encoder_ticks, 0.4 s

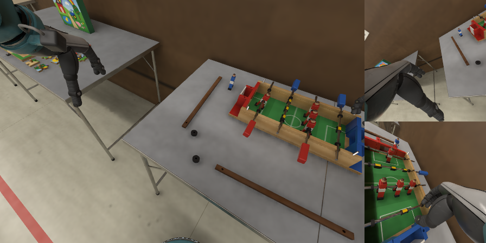R joints 83 67 -80 54 104 -48 -27, 577 -574 136, 0 0 -100, 99 11 0, 34, tips 15 22 125, 21 71 125, 4 71 126. L joints 86 59 -49 131 70 -103 61, 448 247 318, -3 0 -100, -100 0 3, 96, tips 15 12 123, 21 -106 124, 4 -106 125. Torso joints 267. Base. Camera 161 9 556, 63 5 -77, 8 -100 0
2989,2815,1137,2661,3234,1501,1739,34,15,22,125,21,71,125,4,71,126,3027,2716,1492,3539,2850,880,2746,96,15,12,123,21,-106,124,4,-106,125,267,0,0,2048

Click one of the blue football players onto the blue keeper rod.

2987,2814,1139,2656,3238,1500,1734,34,15,22,125,21,71,125,4,71,125,3029,2712,1491,3540,2849,877,2749,96,15,12,123,21,-106,124,4,-106,125,267,-13,-56,2051
